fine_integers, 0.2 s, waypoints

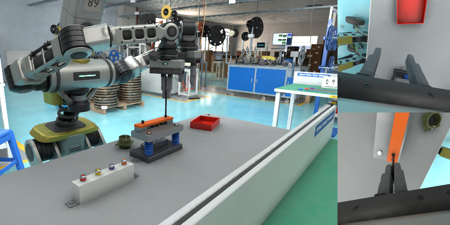R 454 94 993, 0 -1 -100, -91 -42 0, 5. L 375 310 1022, 0 0 -100, 100 0 0, 50. Base. Camera 1033 -564 1143, -63 74 -24, 75 66 2
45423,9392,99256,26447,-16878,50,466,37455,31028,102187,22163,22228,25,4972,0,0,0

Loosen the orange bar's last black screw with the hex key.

45273,9221,99256,29982,-9480,-100,0,37456,31015,102200,22166,22228,29,4972,5,1,0
